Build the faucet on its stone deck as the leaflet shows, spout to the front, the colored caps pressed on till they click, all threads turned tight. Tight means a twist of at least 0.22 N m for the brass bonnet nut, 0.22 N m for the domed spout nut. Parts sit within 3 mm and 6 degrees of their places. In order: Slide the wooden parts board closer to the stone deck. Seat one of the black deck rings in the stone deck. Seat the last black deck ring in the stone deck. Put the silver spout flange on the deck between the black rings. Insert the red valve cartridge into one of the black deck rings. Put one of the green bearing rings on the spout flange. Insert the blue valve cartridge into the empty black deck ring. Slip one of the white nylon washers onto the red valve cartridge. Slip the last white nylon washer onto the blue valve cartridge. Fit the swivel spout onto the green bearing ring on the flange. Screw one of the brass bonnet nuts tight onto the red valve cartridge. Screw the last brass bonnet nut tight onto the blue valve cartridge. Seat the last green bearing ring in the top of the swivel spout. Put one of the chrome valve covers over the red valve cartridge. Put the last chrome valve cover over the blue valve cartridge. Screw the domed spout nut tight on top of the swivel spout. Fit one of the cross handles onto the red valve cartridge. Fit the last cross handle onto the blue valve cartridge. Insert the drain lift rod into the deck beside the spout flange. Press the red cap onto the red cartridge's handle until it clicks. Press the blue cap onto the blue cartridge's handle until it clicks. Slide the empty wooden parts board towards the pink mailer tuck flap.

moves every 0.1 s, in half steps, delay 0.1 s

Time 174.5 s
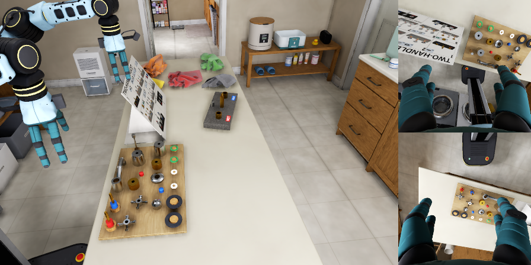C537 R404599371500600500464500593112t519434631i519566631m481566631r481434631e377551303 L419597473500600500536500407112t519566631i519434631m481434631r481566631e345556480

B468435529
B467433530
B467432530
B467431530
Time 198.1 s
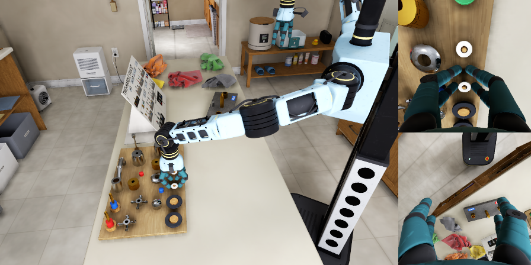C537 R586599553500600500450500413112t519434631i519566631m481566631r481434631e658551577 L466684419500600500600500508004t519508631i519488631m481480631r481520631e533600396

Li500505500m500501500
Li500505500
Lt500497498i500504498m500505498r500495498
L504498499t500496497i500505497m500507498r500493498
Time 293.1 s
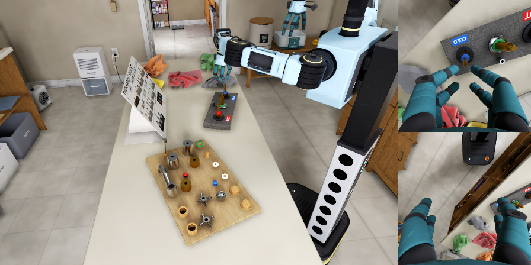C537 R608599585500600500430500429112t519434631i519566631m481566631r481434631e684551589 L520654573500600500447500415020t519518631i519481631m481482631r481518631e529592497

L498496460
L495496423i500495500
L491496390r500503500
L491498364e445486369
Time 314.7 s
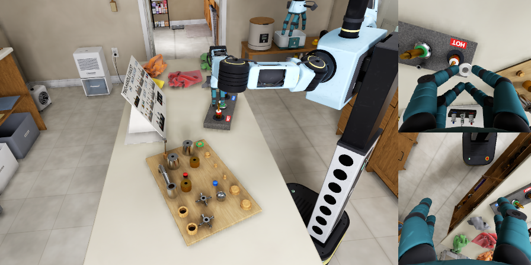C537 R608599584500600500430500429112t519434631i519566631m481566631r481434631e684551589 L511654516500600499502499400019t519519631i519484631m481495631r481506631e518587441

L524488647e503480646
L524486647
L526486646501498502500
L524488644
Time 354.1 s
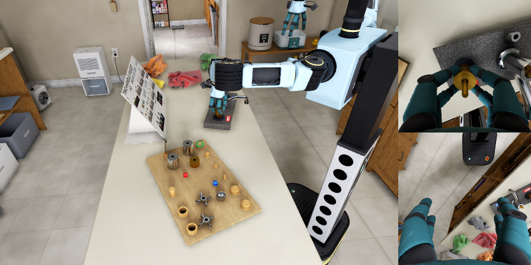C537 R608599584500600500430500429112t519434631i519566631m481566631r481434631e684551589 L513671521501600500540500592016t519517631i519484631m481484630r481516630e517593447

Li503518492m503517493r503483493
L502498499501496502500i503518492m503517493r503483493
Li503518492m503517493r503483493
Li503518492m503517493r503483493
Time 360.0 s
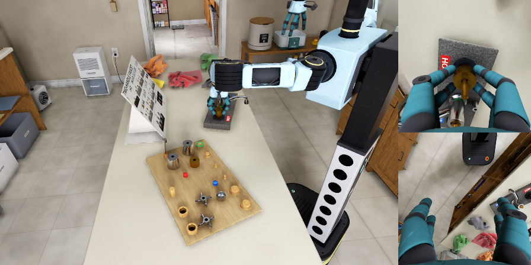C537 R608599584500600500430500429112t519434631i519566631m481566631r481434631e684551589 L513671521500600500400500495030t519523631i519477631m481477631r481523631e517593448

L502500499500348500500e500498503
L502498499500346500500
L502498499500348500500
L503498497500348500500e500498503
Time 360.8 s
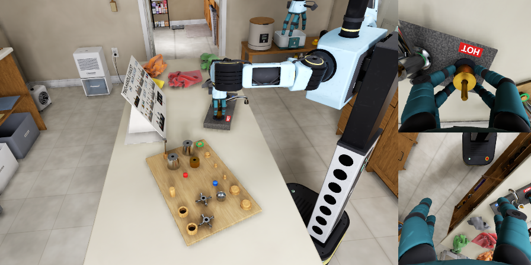C537 R608599584500600500430500429112t519434631i519566631m481566631r481434631e684551589 L513672521500600500504500400030t519523631i519477631m481477631r481523631e517593448

L502498499500348500500e500496503
L502498499500348500500
L502500499500348500500
L502500499500348500500e500500503
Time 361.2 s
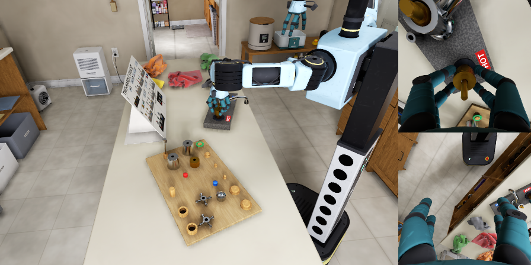C537 R608599584500600500430500429112t519434631i519566631m481566631r481434631e684551589 L513671521500600500577500436030t519523631i519477631m481477631r481523631e517593448

L502500499501346502500
L502498499501346502500e501492504
L502498499500346500500t500496500i500504500m500505500r500496500
L502498499500348500500
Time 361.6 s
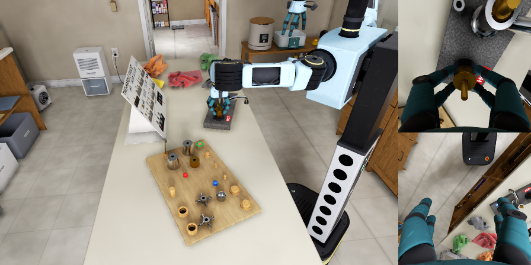C537 R608599584500600500430500429112t519434631i519566631m481566631r481434631e684551589 L513672521500600500597500524030t519523631i519477631m481477631r481523631e517593448

L502498499500374500500t500496500i500504500m500505500r500496500
L502498499500420500500t500496500i500504500m500504500r500496500
L502500499500468500500t500495499i500508498m500509497r500492498
L502500499500502500500t500486495i500522491m500523490r500478491
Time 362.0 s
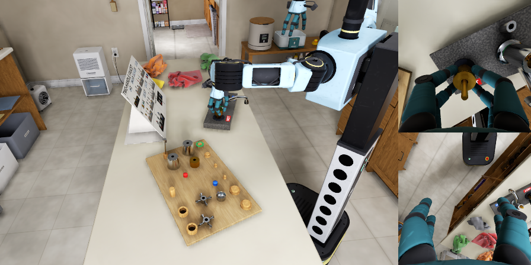C537 R608599584500600500430500429112t519434631i519566631m481566631r481434631e684552589 L513672521500600500558500582023t519519631i519481631m481480631r481519631e517593448

L503500500500540500500t500478489i500534481m500535480r500467481
L503498500500584500500t499478489i500534480m500534480r500466480e500494506
L503498500500620500500t499481491i500532482m500531482r500468482
L503496500500640500500i500530482r500470483
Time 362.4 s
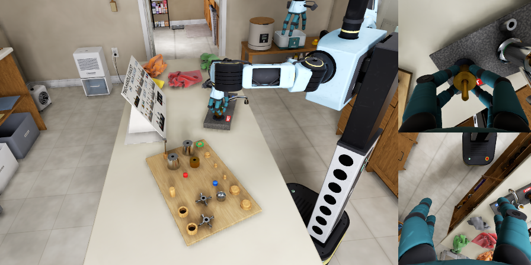C537 R608599584500600500430500429112t519434631i519566631m481566631r481434631e684552589 L513672520500600500568500573015t520515629i519484630m481486630r481516630e517593448

L503496500501648502500t498483491
L503496500500652500500i500530483m500529483e500498500
L503496500500654500500
L503496500500654500500t498482491i500532481m500531481r500469482
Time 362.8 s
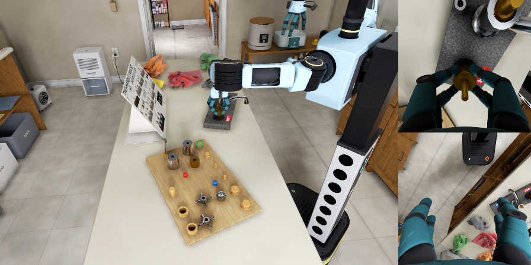C537 R608599584500600500430500429112t519434631i519566631m481566631r481434631e684552589 L513672520500600500600500505015t520515629i519484630m481486630r481515630e517593448

L503496500500652500500t498481491r500468481
L504496499500652500500t498481490i500533480m500532480e500498503
L504496499500652500500
L504496499500654500500
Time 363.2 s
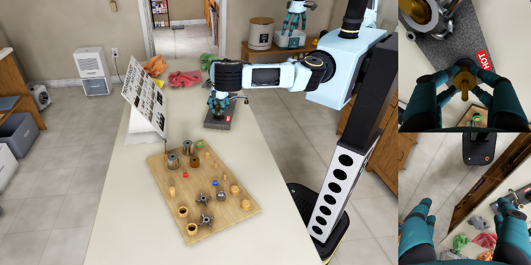C537 R608599584500600500430500429112t519434631i519566631m481566631r481434631e684552589 L513672521500600500571500429014t520515629i519484630m481486630r481515630e517593448

L504496499500654500500e500498503
L504496499500654500500
L504496499499654498500
L503496497499652498500
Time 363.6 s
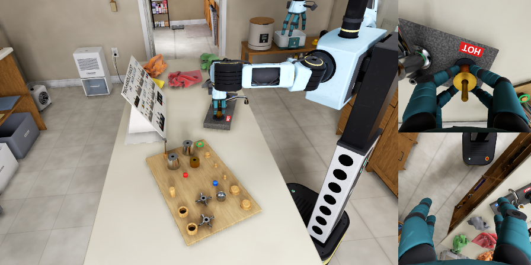C537 R608599584500600500430500429112t519434631i519566631m481566631r481434631e684551589 L513672521500600500495500400014t520514629i519484630m481486630r481515630e517593448

L503496497500652500500e500500506
L503496497500652500500
L503496497500654500500
L503496497498654501500e500496503
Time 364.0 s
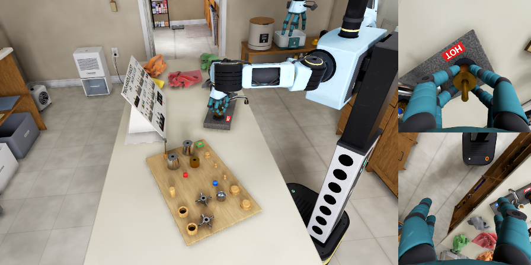C537 R608599584500600500430500429112t519434631i519566631m481566631r481434631e684551589 L513672521500600500423500436014t520515629i519484630m481486630r481515630e517593447

L502496499498654501500
L502496499500652500500
L502496499500652500500e500500503
L502496499500652500500
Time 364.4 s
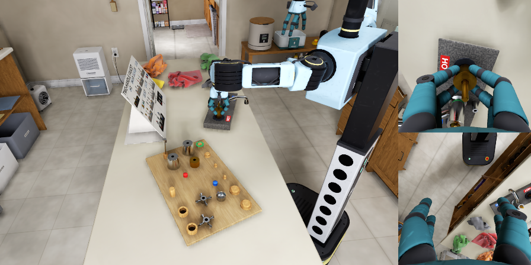C537 R608599584500600500430500429112t519434631i519566631m481566631r481434631e684551589 L513672521500600500400500504014t520515629i519484630m481486630r481515630e517593448

L502496499501654502500t499483492i500530483m500529483r500471483e500498503
L502496499501654502500t499493497i500516493m500515493r500484493
L502496499501628502500t499505501i500499500m500498500r500501500
L502496499500584500500t498509502i500493501m500491501r500508501
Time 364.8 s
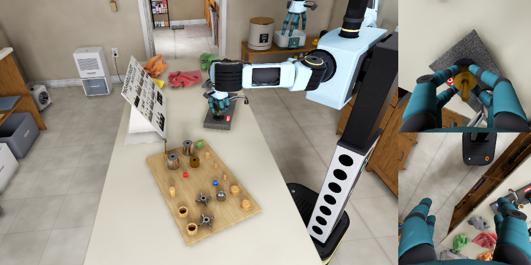C537 R608599584500600500430500429112t519434631i519566631m481566631r481434631e684551589 L513672521500600500444500583015t520515629i519484630m481486630r481516630e517593448

Lt498509502i500492501m500490501r500508501
Lt498507502i500493501m500491501r500508501
Lt499502501i500496501m500496501r500504501
L502500499i500499500m500499500r500501500
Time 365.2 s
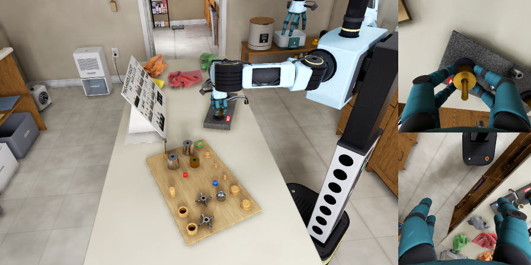C537 R608599584500600500430500429112t519434631i519566631m481566631r481434631e684551589 L513672521500600500477500597032t519524631i519477631m481477631r481523631e517594448

Lt500498500i500501500m500501500r500499500
L502500499501492502500
L502498499501454502500e501492504
L502498499500410500500
L502498499500374500500
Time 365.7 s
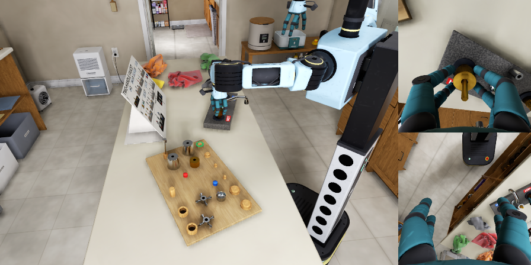C537 R608599584500600500430500429112t519434631i519566631m481566631r481434631e684551589 L513672521500600500476500597032t518524632i519476631m481476631r481524631e517593448

L502498499500358500500
L502500499500352500500e500500503
L502500499500350500500
L502498499500348500500
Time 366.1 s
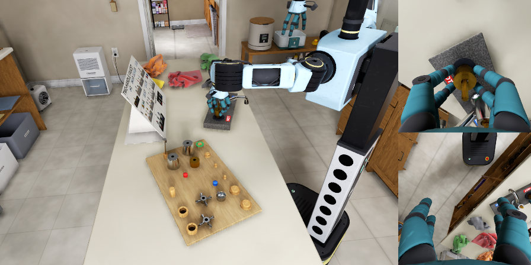C537 R608599584500600500430500429112t519434631i519566631m481566631r481434631e684552589 L513672521500600500416500555031t518523632i519476631m481476631r481524631e517593448

L502498499500348500500e500496506
L502498499500348500500
L503498500500350500500
L502500499500350500500
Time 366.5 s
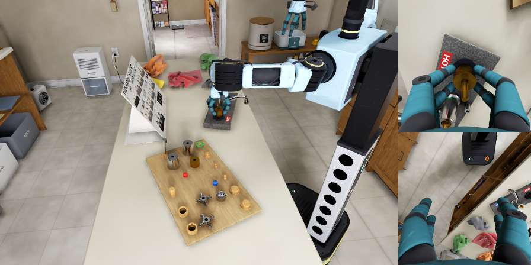C537 R608599584500600500430500429112t519434631i519566631m481566631r481434631e684552589 L513672521500600500401500486031t518523632i519476631m481476631r481524631e517593448

L502500499500350500500e500498503
L502498499500348500500
L502498499502348499500
L502498499502348499500
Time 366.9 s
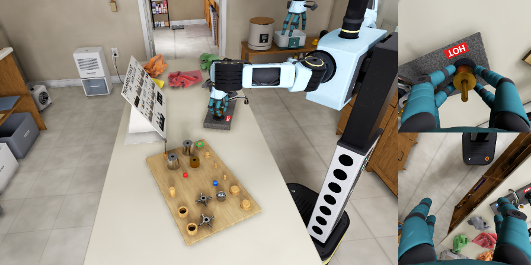C537 R608599584500600500430500429112t519434631i519566631m481566631r481434631e684552589 L513672521500600500443500418031t518523632i519476631m481476631r481524631e517593448

L502500499500350500500e500496503
L502498499500350500500
L502498499500350500500
L502498499500348500500
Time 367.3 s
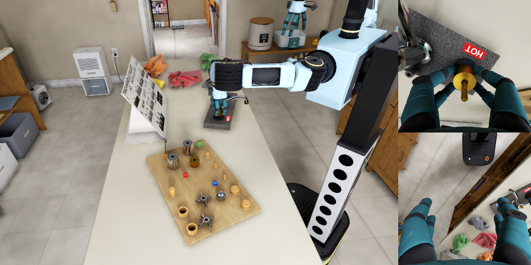C537 R608599584500600500430500429112t519434631i519566631m481566631r481434631e684552589 L513672521500600500531500405031t518523632i519476631m481476631r481524631e517593448

L502500499500348500500e500498503
L502500499500348500500
L502500499500350500500
L502498499500350500500
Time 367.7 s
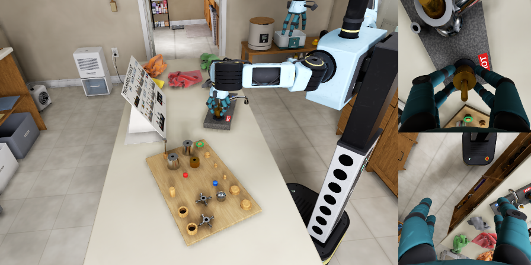C537 R608599584500600500430500429112t519434631i519566631m481566631r481434631e684551589 L513672521500600500591500459031t518523632i519476631m481476631r481524631e517593448

L502498499500350500500e500498503
L502498499501348502500
L502498499498348501500t500494500i500505500m500505500r500495500
L503498500498348501500
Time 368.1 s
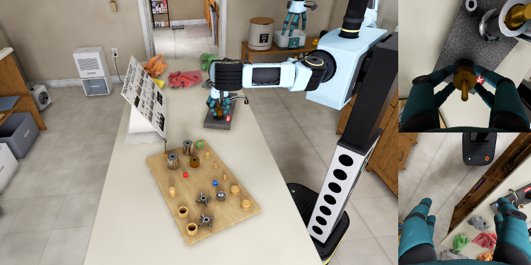C537 R608599584500600500430500429112t519434631i519566631m481566631r481434631e684551589 L513672521500600500592500538031t518523632i519476631m481476631r481524631e517593448

L503498500500358500500t500494499i500505500e500500506
L502500499500398500500t500498499i500502500
Lt500490496i500514495m500515495r500486495
L503500497500488500500t500481492i500527487m500528487r500473488
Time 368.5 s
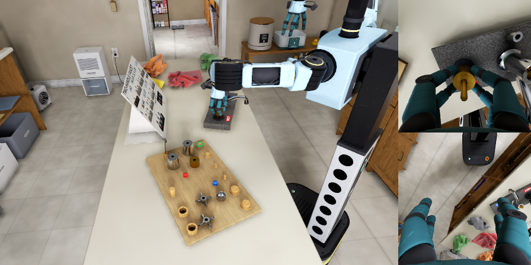C537 R608599584500600500430500429112t519434631i519566631m481566631r481434631e684551589 L513672521500600500540500592021t518518631i519481631m481480631r481519631e517593448

L503498497500518500500t500476488i500534480m500535480r500466481
L502498499501562502500t500482492i500525487m500526487r500475488
L502498499500600500500t500487495i500520491m500520491r500481492e500498503
L502496499501628502500i500519492m500519492r500482492
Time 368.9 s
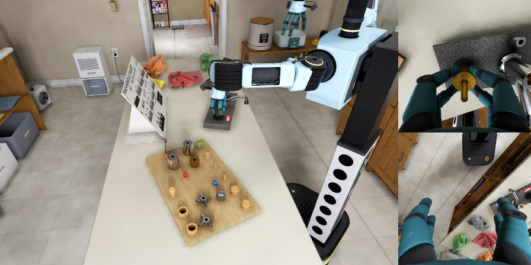C537 R608599584500600500430500429112t519434631i519566631m481566631r481434631e684551589 L513672521500600500542500591015t519515630i519484630m481484630r481515630e517593448

L502498499500642500500t499486494i500522490m500521490r500480490
L502498499500646500500t499484493i500524488m500524488r500477488e500498500
L502498499500648500500t499483493i500526487m500526487r500476487
L502498499500648500500m500525487r500476488
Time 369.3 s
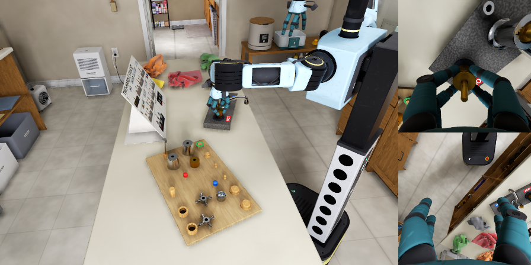C537 R608599584500600500430500429112t519434631i519566631m481566631r481434631e684551589 L513672521500600500587500549015t519515630i519484630m481484630r481516630e517593448

L502498499500648500500t499484493i500525487r500477488e500498503
L502498499500648500500t499485493i500525488m500524488
L502498499500650500500i500524488r500478489
L502498499500650500500
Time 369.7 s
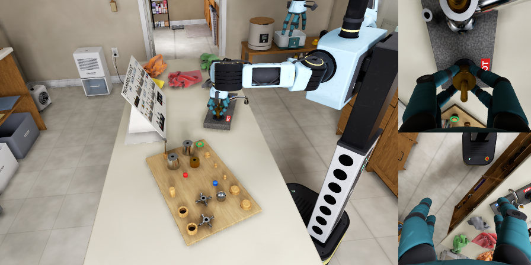C537 R608599584500600500430500429112t519434631i519566631m481566631r481434631e684551589 L513672521500600500592500462015t519515630i519484630m481484630r481515630e517593448

L503498500500650500500e500500503
L503498500500648500500
L503496500500648500500
L503498500500648500500i501525488m501524488e500498503
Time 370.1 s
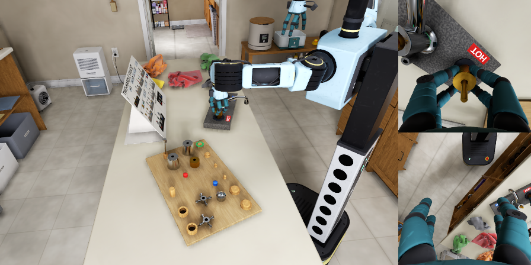C537 R608599584500600500430500429112t519434631i519566631m481566631r481434631e684551589 L513672521500600500536500407015t519515630i519484630m481484630r481515630e517593448

L503498500500648500500i501525487r501477488
L503498500500648500500
L503498500500648500500e500498503
L503498500500648500500i501525487m501525487r501476488
